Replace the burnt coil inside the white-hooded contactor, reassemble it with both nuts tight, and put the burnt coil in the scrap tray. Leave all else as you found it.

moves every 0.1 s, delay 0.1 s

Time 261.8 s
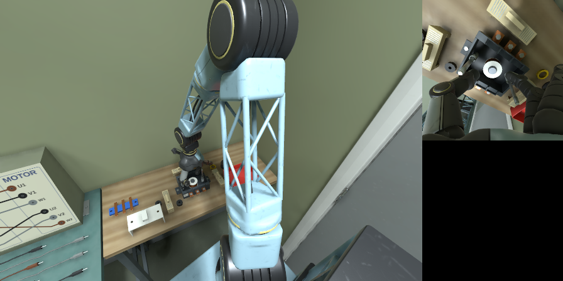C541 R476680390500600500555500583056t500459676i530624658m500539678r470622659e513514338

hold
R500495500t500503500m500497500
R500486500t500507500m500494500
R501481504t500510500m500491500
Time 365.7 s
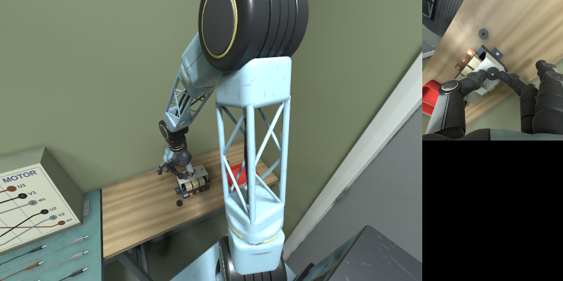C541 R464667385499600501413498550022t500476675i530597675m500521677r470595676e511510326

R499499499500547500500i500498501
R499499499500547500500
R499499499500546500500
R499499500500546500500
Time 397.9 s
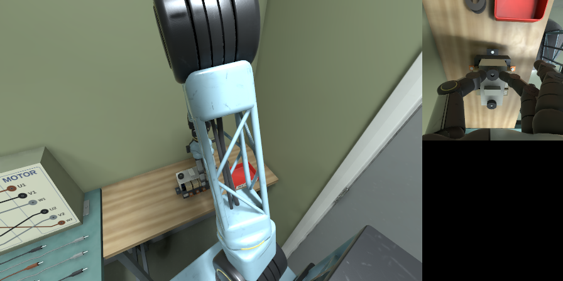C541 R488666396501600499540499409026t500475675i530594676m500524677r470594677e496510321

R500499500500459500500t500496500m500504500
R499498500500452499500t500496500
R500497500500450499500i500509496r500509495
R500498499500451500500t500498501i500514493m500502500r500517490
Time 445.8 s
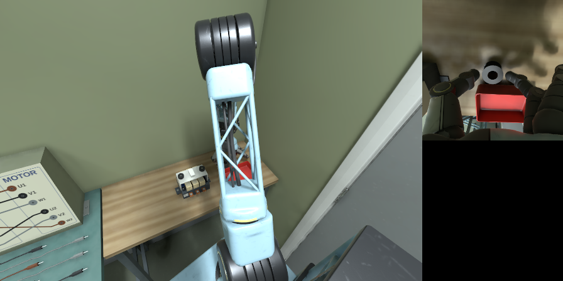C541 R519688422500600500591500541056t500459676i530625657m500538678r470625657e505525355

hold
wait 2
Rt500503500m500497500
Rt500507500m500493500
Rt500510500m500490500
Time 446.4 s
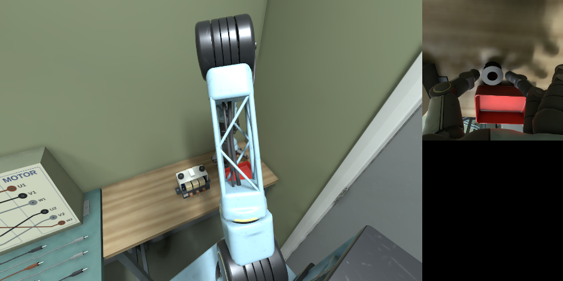C541 R519688422500600500591500541053t500461676i530625657m500537678r470625657e505525356

Rt500503499i500499501m500495499r500499501
Rt500510498i500495505m500485496r500495505
Rt500518494i500493506m500472490r500493506
Rt500524492i500493506m500466486r500493506
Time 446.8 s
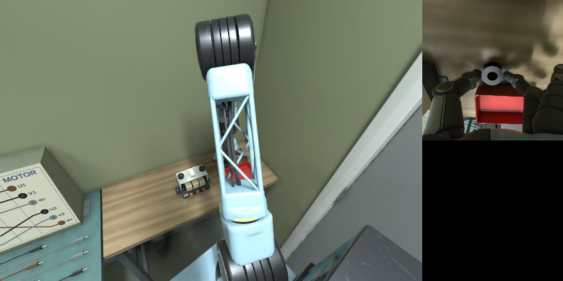C541 R519689422500600500591500541042t500466676i530622659m500531677r470622659e505525356

Ri500492506m500467487r500492506
R500498500t500524492i500492506m500465486r500492506
R500497500i500492506r500492506
R500489500i500492505r500492505
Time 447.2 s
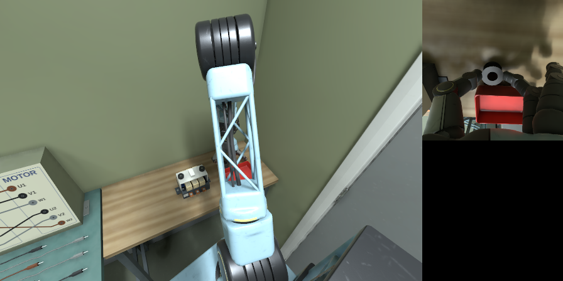C541 R519688422500600500591500541040t500467675i530613667m500530677r470613667e505525355

R500477500i500493504r500494504
R503469498500498500500
R507469493500495500500i500494503r500495502
R517476485499488500500i500494503r500497502
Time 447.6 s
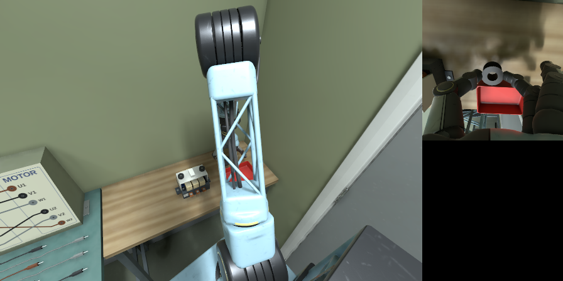C541 R519679421500600500591500542040t500467675i530605672m500530677r470606671e506522350

R529483475499480500500i500494503r500497502
R538490469500475500500i500494503r500496502
R541495466500473500500i500495502r500499500
R535498471499477500500
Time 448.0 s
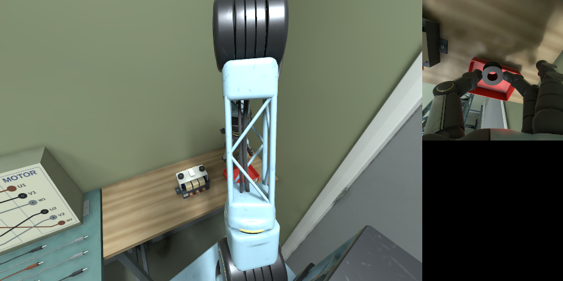C541 R531673411500600501575500566040t500467675i530597675m500530677r470600674e513516340

R525501479499484500500r500498501
R514503489500491499500
R505505495500496499500
R501504499
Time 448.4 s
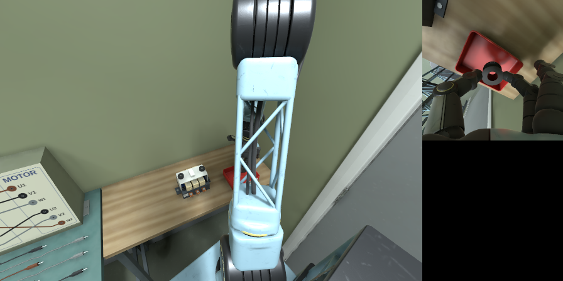C541 R540674404500600501560500580040t500467675i530595676m500530677r470599675e520513336

R500503500
hold
hold
hold
R499507501
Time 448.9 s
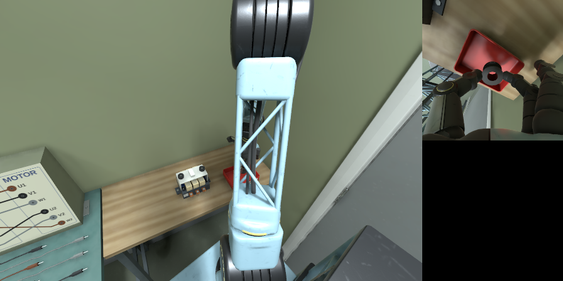C541 R540675403500600500560500580040t500467675i530595676m500530677r470598675e520514337

R498514502
R498521502
R499522501
R500521499
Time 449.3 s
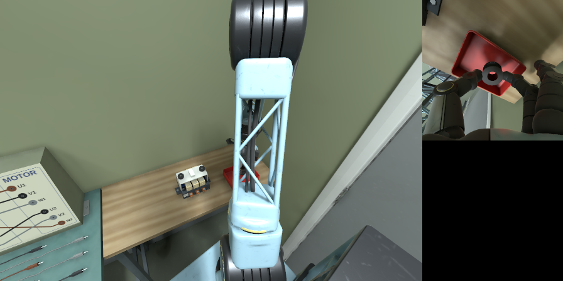C541 R539680404500600500560500580040t500467675i530595676m500530677r470598675e520516341

R500518499
R500512500
R500507500
hold
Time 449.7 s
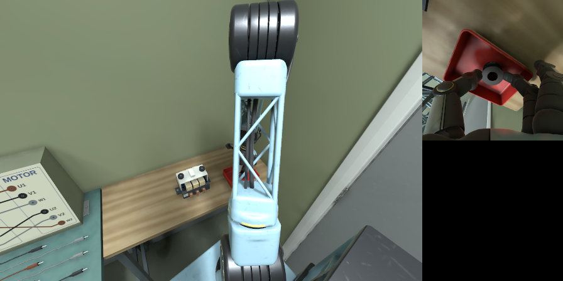C541 R539688404500600500560500580040t500467675i530595676m500530677r470598675e521519347

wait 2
Rt500512497m500482495
R500500499t500499500m500499500
Rm500501500
R500500500
Rt500499500
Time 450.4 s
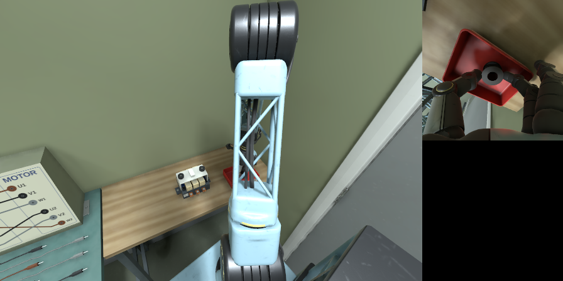C541 R539688404500600500560500580043t500465675i530595676m500532677r470598675e521519347

R500499500m500500499
R500495500t500495500i500502499m500504500r500502499
R500489500t500494500i500515492m500506500r500514492
R500478500i500517491m500506501r500516490
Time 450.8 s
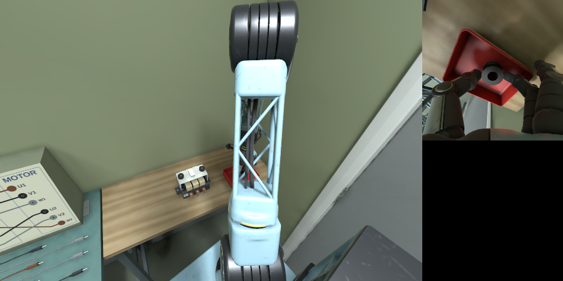C541 R539687404500600500560500580047t500464675i530595676m500534677r470599675e521519347

R499469500t500498501i500516490m500503501r500514491
R500461500i500515489r500511492
R500459500i500513490r500510492
R500462500
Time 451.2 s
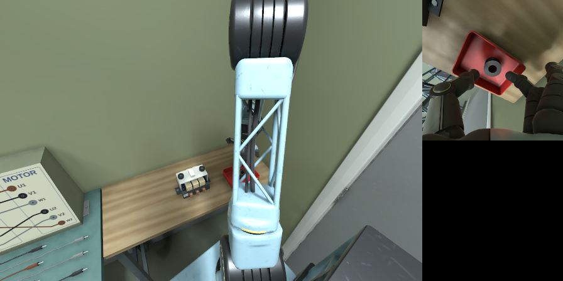C541 R539676404500600501560499580056t500459676i530614665m500539678r470617664e520514337

R500468500i500505496r500505495
R500477500
R500484500r500503497
R500491500i500501499r500503497
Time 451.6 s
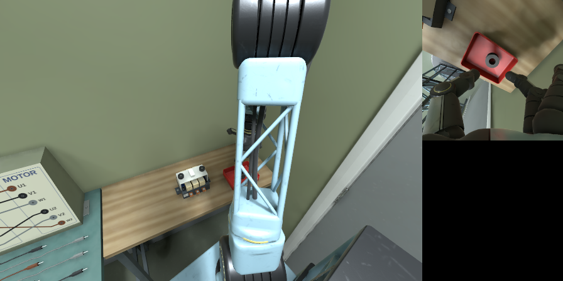C541 R539663404500600501560499580056t500460676i530624658m500539678r470621660e519510327

R500495501r500503497
Rr500503497
Rr500503497
Rr500503497
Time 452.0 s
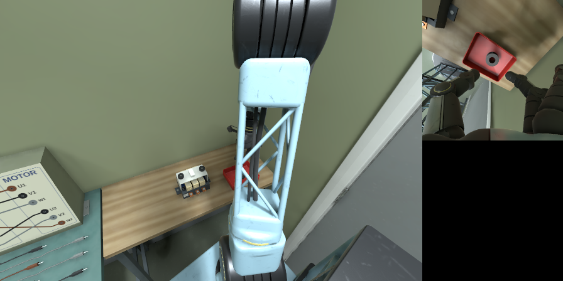C541 R539660404500600500560500580056t500460676i530624657m500539678r470619662e520509325

hold
Rr500503497
Rr500503497
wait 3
Rr500506495
hold
hold
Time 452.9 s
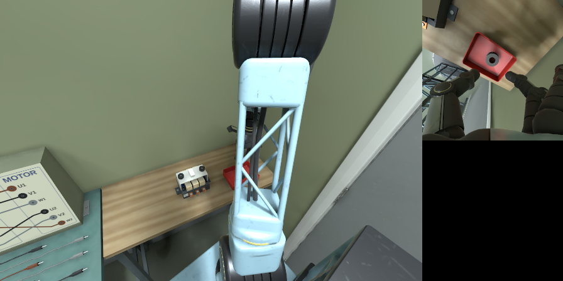C541 R539660404500600500560500580056t500460676i530625657m500539678r470616665e520509325

Rr500505496
Rr500505496
Rr500505496
Rr500504496
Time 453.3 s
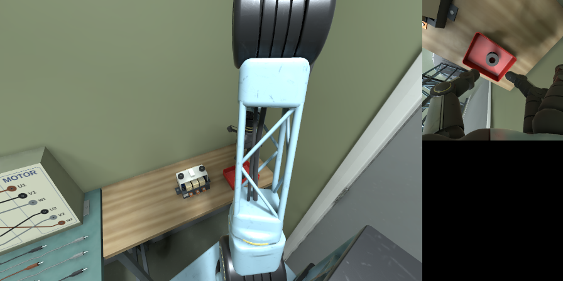C541 R539660404500600500560500580056t500460676i530625657m500539678r470620661e520509325

hold
hold
hold
hold
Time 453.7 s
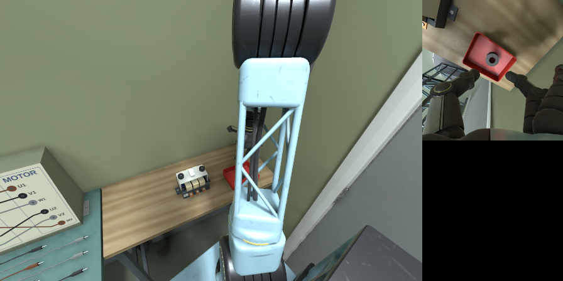C541 R539660404500600500560500580056t500460676i530625657m500539678r470622660e520509325

done
